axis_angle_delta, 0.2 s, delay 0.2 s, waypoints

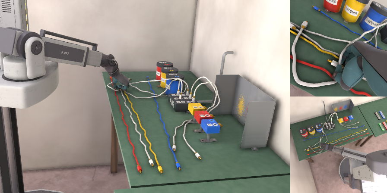R 334 598 803, -21 21 -96, 93 33 -13, 0, tips 18 38 100, 20 56 99, 7 33 80, -8 30 72, -17 31 63. Base. Camera 678 -1195 1518, -10 92 -38, 99 13 5

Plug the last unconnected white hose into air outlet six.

position: 0.0 -0.1 0.9; rotation: -0.90 0.23 0.38 0.9; thumb: 0.0 -0.7 0.4; index: -0.2 0.9 0.5; middle: 0.0 0.1 0.3; ring: 0.0 0.1 0.3; little: 0.0 0.0 0.2
base: 0.0 -0.1 0.0
